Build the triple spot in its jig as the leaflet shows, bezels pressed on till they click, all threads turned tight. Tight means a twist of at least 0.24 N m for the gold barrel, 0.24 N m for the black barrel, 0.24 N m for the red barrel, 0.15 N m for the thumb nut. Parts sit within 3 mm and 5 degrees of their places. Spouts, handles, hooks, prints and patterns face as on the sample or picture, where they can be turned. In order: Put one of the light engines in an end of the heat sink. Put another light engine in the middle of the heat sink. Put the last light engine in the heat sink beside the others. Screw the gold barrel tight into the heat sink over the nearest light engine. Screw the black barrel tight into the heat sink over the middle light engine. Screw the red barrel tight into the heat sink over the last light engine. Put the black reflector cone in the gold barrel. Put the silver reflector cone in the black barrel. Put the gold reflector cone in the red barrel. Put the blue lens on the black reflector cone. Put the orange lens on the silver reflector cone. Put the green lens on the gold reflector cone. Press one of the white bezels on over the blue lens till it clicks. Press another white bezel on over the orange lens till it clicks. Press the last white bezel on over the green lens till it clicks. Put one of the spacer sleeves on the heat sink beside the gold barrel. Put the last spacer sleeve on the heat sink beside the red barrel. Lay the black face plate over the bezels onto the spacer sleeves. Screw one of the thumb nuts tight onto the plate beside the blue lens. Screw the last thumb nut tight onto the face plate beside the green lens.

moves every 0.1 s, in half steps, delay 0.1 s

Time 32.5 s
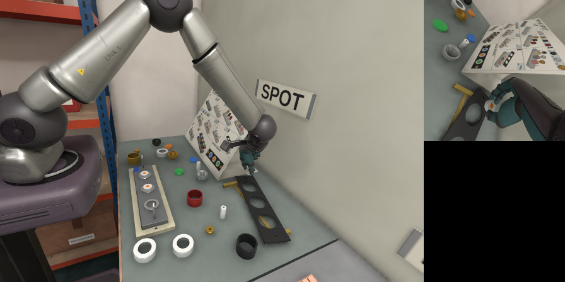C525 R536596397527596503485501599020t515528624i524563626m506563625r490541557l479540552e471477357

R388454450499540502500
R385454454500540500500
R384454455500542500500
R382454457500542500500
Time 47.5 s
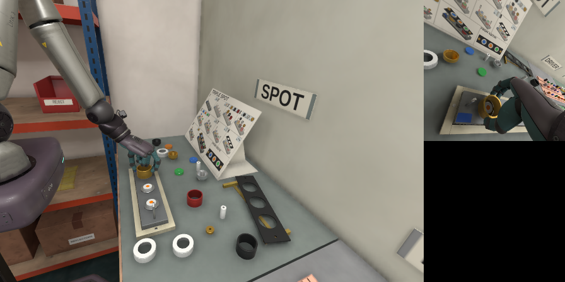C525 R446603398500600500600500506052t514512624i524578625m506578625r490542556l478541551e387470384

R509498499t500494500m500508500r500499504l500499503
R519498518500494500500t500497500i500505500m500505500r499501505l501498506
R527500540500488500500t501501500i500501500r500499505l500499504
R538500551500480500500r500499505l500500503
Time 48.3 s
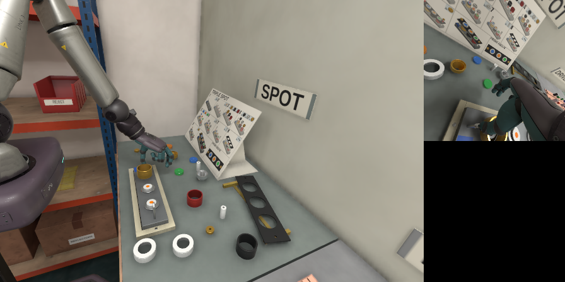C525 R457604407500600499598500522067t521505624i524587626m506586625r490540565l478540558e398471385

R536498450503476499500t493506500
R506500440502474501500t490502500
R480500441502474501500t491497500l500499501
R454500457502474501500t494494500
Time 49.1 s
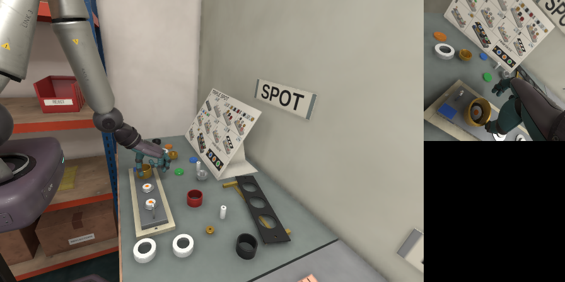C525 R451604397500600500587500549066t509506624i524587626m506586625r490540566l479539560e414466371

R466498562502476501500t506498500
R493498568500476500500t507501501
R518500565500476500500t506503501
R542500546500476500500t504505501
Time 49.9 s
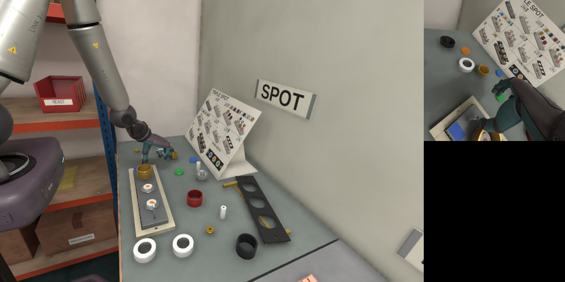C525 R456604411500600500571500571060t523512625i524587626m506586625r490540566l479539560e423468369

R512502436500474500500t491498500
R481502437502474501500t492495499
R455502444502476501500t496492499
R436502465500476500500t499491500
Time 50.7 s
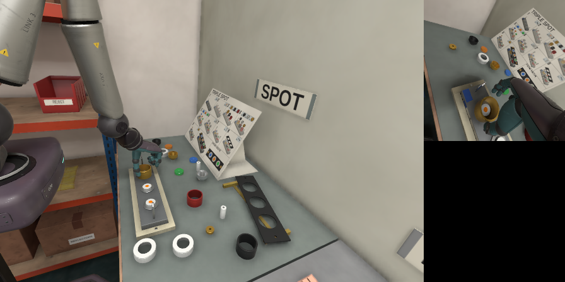C525 R446604399500600500550500587068t513504624i524587626m506586625r490540566l479539560e430466358

R492500486t502502501
R498498493t501503500
hold
hold
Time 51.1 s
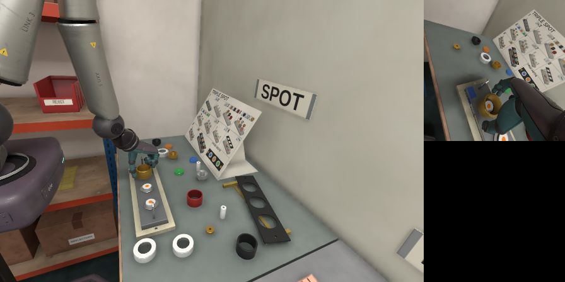C525 R445604398500600500550500587065t515507624i524587626m506586625r490540566l479539560e430466357

R501500498t500504500i500497500m500496500
R500500500t500506500i500495500m500495500
Rt500506500m500495500
R500500500500504500500t500505500i500495500m500495500
R501500498500526500500t500504500i500495500m500495500
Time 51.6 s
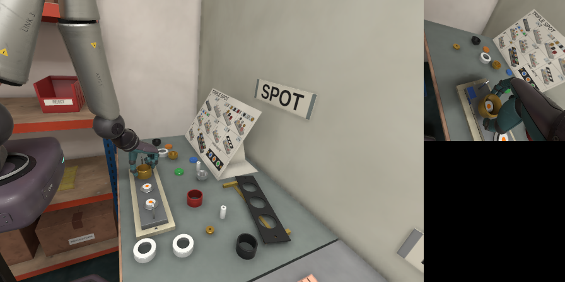C525 R445604398500600500550500587054t515513624i524582626m506581625r490540566l479539560e430466358

R499500497500550500500t500504500i500495500m500495500
R499498497500568500500t500499500i500495500m500495500
R499498497500576500500t500501500i500499500m500499500
R499498497500578500500t501512499i499495499m500496499r500500499l500501499
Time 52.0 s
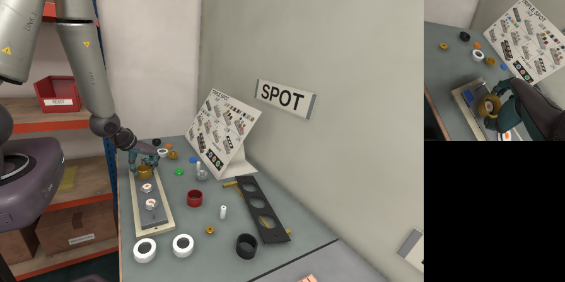C525 R445604398500600500572500569049t515513624i524577626m506577626r490540566l479539560e421466366

R497498497500578500500t502524496i499491498m500491497r500500497l501500497
R499498497499578497500t503530493i498487497m500487496l501500497
R499498497499578497500i498486497r500500497l501501497
R501498498500578500500t504529493i498484497m499485496r500500497l501501497
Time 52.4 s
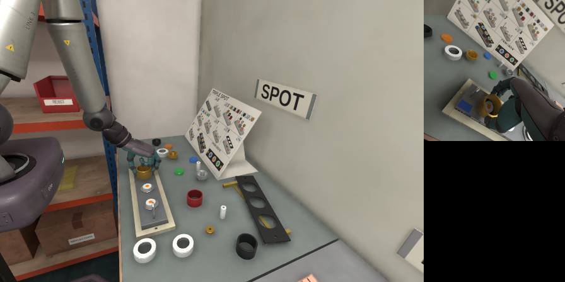C525 R445605398500600500595500530045t514516624i524577625m506576625r490540563l479539557e408467376

R501498498500578500500r500500497
R501498498500578500500r500500497l500500498
R499498497500578500500
R498498499500578500500r500501497l500500498
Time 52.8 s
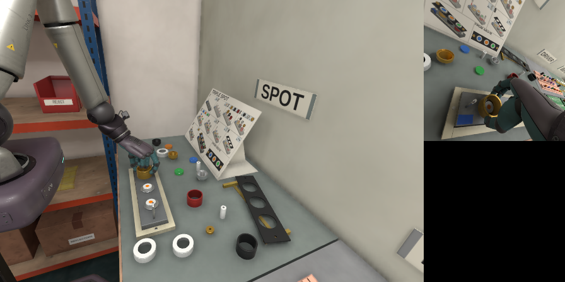C525 R445604398500600500599500485045t514516624i524576625m505575625r490540560l479540554e403468380

R499498497499574502500t503523495i499489498m500490497
R498498499499552502500t501508499i500496499m500496499r500500501l501500500
R499496497t500499500i500501500m500501500l500500501
R499496497500498500500t500497500i500503500m500503500
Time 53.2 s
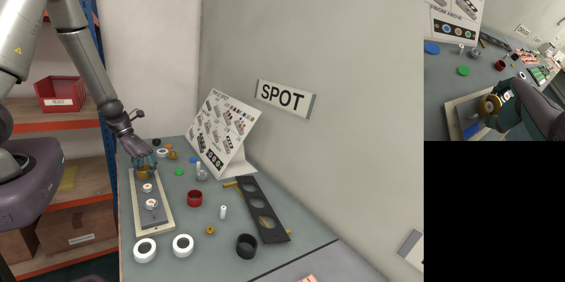C525 R445605398500600500586501449047t514515624i524577625m505576625r491540559l479540553e407470382

R499494497500476500500t500495500i500504500m500504500
R501496498501448498500t501494500i499507500m500507500r500500502l500500503
R501496498501424498500t501496500i499504500m501505500e466486489
R499498497501412498500t501499500r500500502l500500503
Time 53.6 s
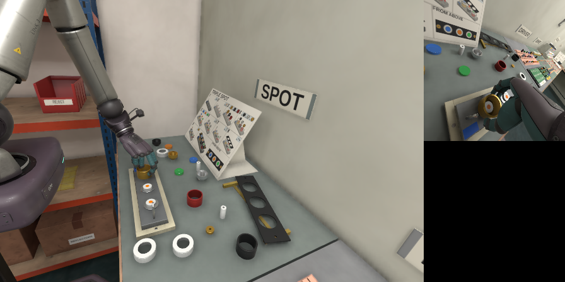C525 R445604398500600500593500464059t515509624i524583625m506583625r491540561l479540555e404468380

R497498497500414500500t500501500r500500502
R496500494500422500500l500500502e512490479
R498500495500424500500r500500502e555490463
R497500497500420500500r500500502l500500502e594490446
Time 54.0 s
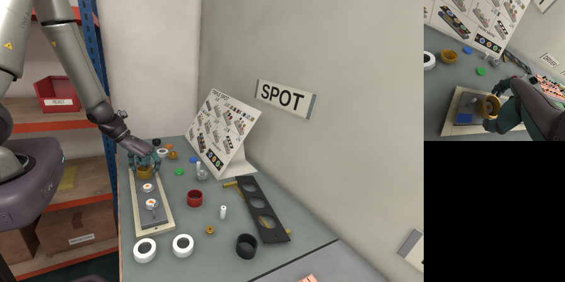C525 R445604398500600500599500513059t515510624i523584625m506584625r491540563l478540558e405467377

R498498499500414500500r500500502
R499498502502410501500
R499498502502408501500l501499501
R498498499502406501500r500500501
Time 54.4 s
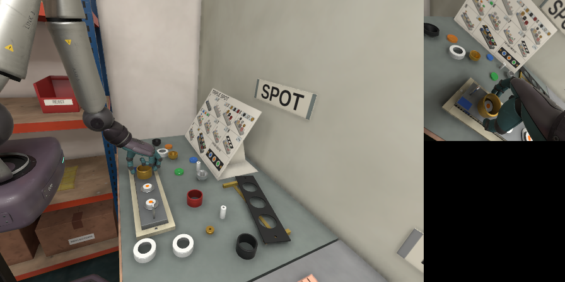C525 R445604398500600500581500559059t515510624i523584625m506584625r491540565l478540559e421465366

R499498497503422499500t500505500i500495500m500495500
R501500498503452499500
R500502500502492501500t500505500i500495500m500495500
R498502499500532500500t500504500i500501500m500495500
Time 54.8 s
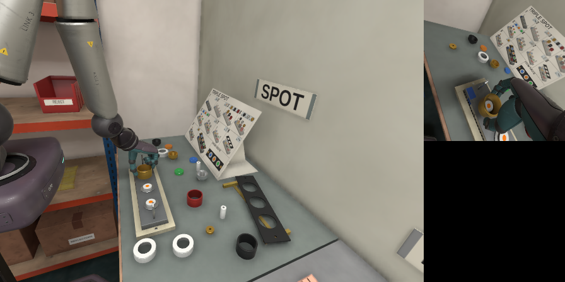C525 R445604398500600500551500586051t515514624i523580625m506580625r491540566l479539560e430466357

R498500499500560500500t500504500m500495500
R498500499500574500500i500498500m500498500
R499500497500578500500t502514498i500491499m500493498r499501498l500500498
R501500498500578500500t503525495i499486498m499488496r500500497l500500497
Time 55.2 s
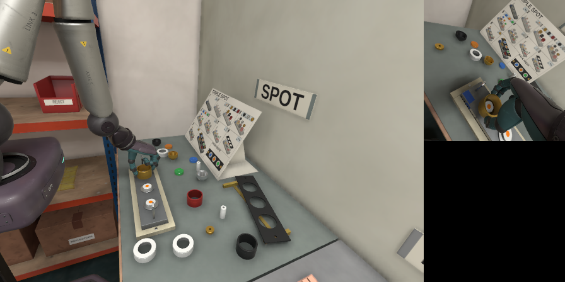C525 R445604398499600500576500565048t514515624i524579625m506578626r491540566l479539560e420466367

R499498497499578497500t504528493i499487498m499486496r500500497l501500497e428504554
R501498498499578497500t504529493i499485498m499485496r500500497l501500497
R501498498499578497500r500500497
R501498498500578500500r500500497l500500498
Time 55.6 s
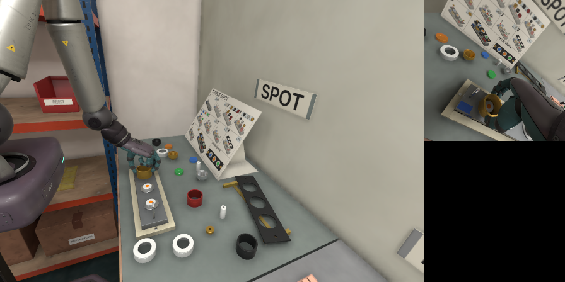C525 R445604398500600500597500525045t515517624i524577625m506576625r490540562l479539556e409467375

R500498500500578500500t503530492m500486496r500500497l500500498
R500498500500578500500
R498498499500578500500r500501497l500501498
R499498497500578500500
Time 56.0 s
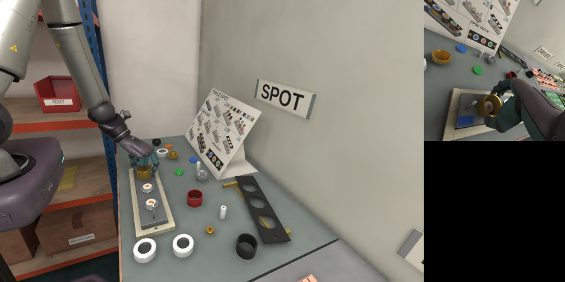C525 R445604398500600500598500479045t514517624i524577625m506576625r491540559l479539554e407468379

R499498497499564502500t502515498i499493499m500493498r500500499
R499498497499540502500t500499500i500499500m500499500r500499501l500499501
R499496497499510502500t500498500i500502500m500502500
R499496497500488500500t500496500i500504500m500504500r500500501
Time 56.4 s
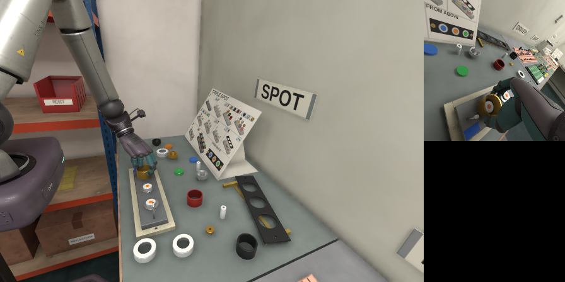C525 R445604398500600500585500448048t514515625i525578626m506577626r491540558l479539553e410470380

R501496498501460498500t501493500i500507500m500507500r500500502l500500502
R503496499501432498500t501495500i499505500r500500503l500500503
R501496498501412498500t501498500i499502500m500503500r500499503l500500503e463484486
R499498497500408500500l501500503
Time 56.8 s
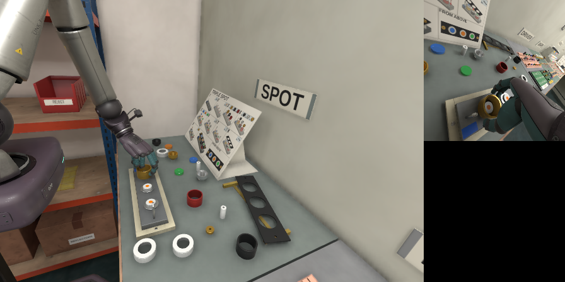C525 R446604398500600500596500471060t515509625i524584626m506584625r491540561l478539556e407468378

R495500496500412500500t500501500r500500502l500501503e500488478
R495500496499416502500l500500502e549488461
R497500497500414500500r500500502e588490444
R498498499500412500500
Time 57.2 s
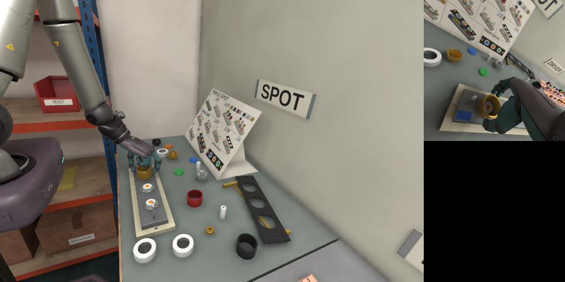C525 R445604397500600500597500523060t515510625i524584626m506584625r491539563l478539559e411466373

R499498502503408499500r499500502
R497498501502406501500
R498498499502404501500t500501500i500499500m500499500r500501502l501500501
R499500497502422501500t500505500i500495500m500495500r500501501
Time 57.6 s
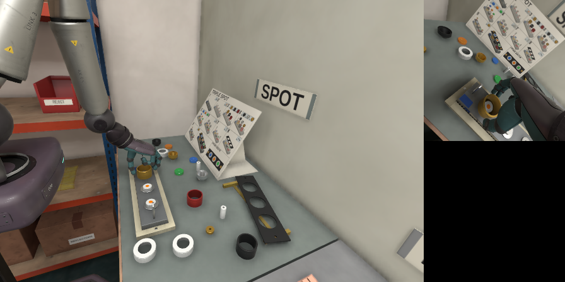C525 R445604398500600499572500570059t515510625i524584626m506584625r490539565l478539559e426466361

R501500498503452499500
R501502498t500504500i500495500m500495500
Rt500504500i500500499m500495500
Rt500504500i500501500m500495500
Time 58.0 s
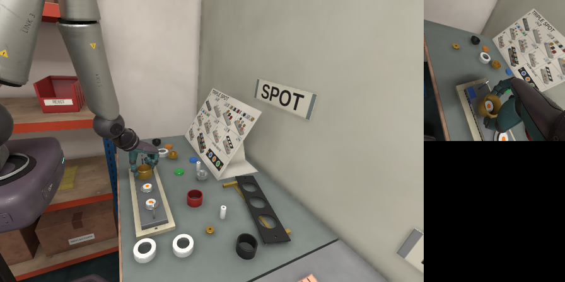C525 R445604398500600500550500587050t515514625i524579626m506578626r490540566l479539560e432467355

Rt500505499i500497500m500497499l500500499
Rt501515498i499491500m500493498r500500498l500500498
Rt502526494i499486498m500487496r500500497l500500497
R499500497500516500500t502528494i499486498m500486496r500500497
R498498499500540500500t502529493i499485497m500485496r500500497l501500497
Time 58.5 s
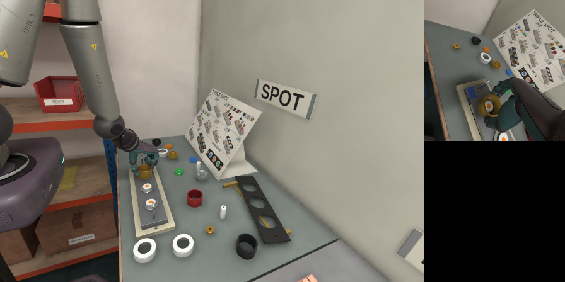C525 R445604398500600500550500587045t515517624i524578625m506576625r490540564l479539557e432467356

R498498499500562500500r500500497
R498498499500574500500m499485496r500500497l501501498
R499498497500578500500t504530493r500500497l500500498
R499498497500578500500e431500557
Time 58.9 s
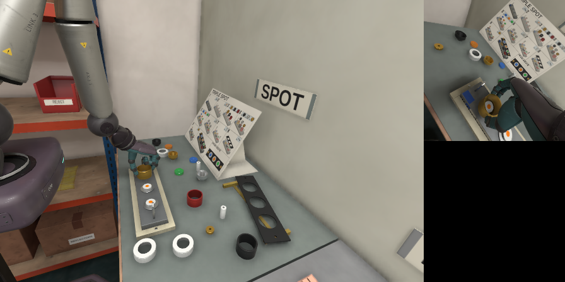C525 R445604398500600500576500564045t514517624i524577625m506576625r490540560l479540555e422466366

R499498497500578500500r500501497l500500498
R501498498498578499500
R501498498498578499500e451508539
R500498500500578500500t504530492r499501499l500501499
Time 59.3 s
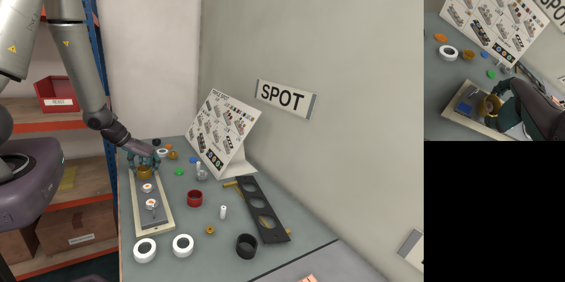C525 R445604398500600500597500524045t514516625i524577625m506576625r490540557l479540552e411466374

R498498499501578498500
R498498499500578500500
R498498499500578500500r500502499l500501499
R499498497499578502500t504528493m500486496r500501499
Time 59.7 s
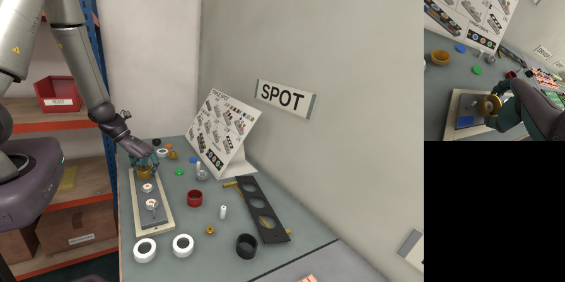C525 R445604398500600500598500479045t514517624i524577625m506576625r490541557l478541552e410469378

R499498497500562500500t502514498i499493499m500493498
R499496497500538500500t499500500i500501500m499500500r500499501l500499501
R499496497500508500500t500498500i500502500m500502500r500499501
R499496497500486500500t500496500i500504500m500504500
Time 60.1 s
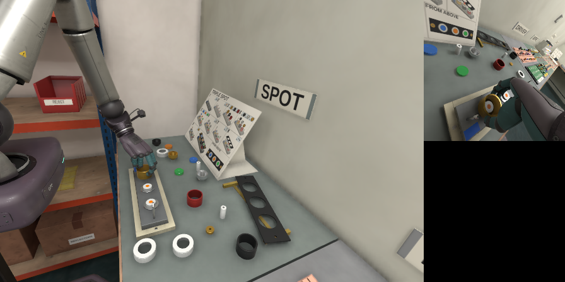C525 R445604398500600500585500448048t514515625i524578625m506577626r490541556l478541551e413470379

R501496498500454500500t501493500i500507500m500507500r500499502l501500502
R503496499501422498500t500495500i500505500
R501498498500402500500t500498500i500501500m500503500r500499505l501499505e468480483
R497498497500400500500l500499503
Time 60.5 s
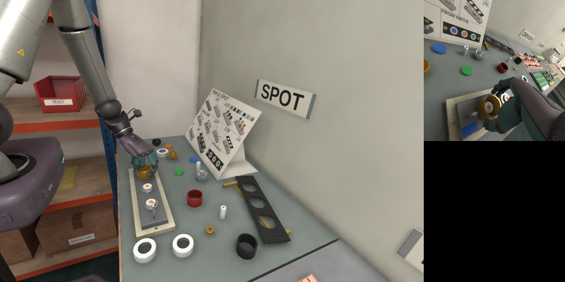C525 R446604398501600500597500475060t515509625i524585625m506584626r490540559l478540554e410468377

R495500496499408502500e510486474
R496500494500412500500r500500502l500500502e558490454
R497500497500412500500r500500502e592494433
R498498499502408501500r500500502
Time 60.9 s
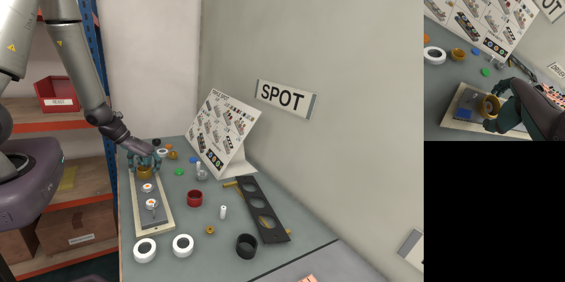C525 R445604397500600499596500529060t515509625i524583625m506584625r490540563l478539557e416466370

R499496502502404501500r500500502l501500502
R498498499502402501500
R499498497503412499500t500504500i500495500m500495500
R499502497503440499500r500501501
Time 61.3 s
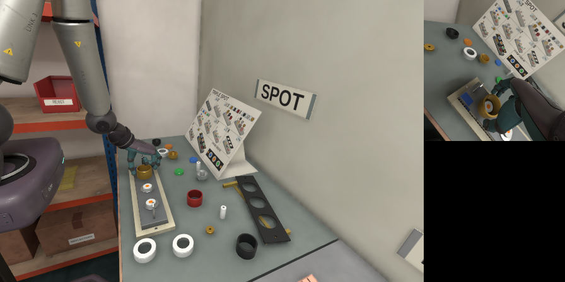C525 R445604398500600499565501576059t515510625i524583625m506584626r490540565l479539559e430466357

R501502498503478499500t500504500i500495500m500495500
R498502499502522501500t500504500i499500500m500495500
R498500499502554501500t500504500i500501500m500495500
R498500499500570500500t500504500m500499500
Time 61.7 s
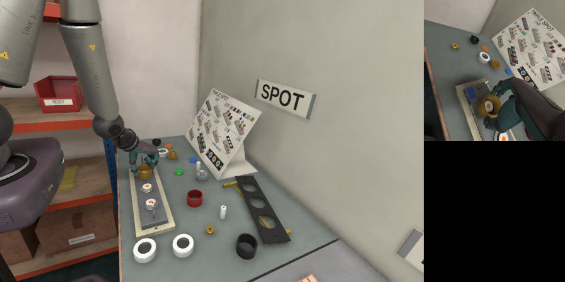C525 R445604398500600500558500582050t514514625i524580625m506578626r490540566l479539560e431467357

R501498498500576500500t502506499i500496500m500496499r500500499
R501498498498578499500t503517497i499490499m500491497r500500497l500500498
R501498498500580500500t503527494i499486498m500486496e439500558
R500498500501578498500t503528493i499487498m500486496r500500497l501500497
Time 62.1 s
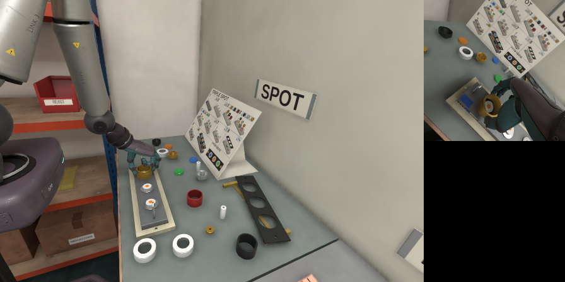C525 R445604398500600500587500549046t515516624i524578625m506577625r490540564l479539558e420466368

R500498500501578498500t503529493i499485498m500484496r500500497
R500498500498578499500r500500497l501500498
R500498500500578500500r500500497l500500498
R498498499500578500500t504530492i498486497r500500497l500500498
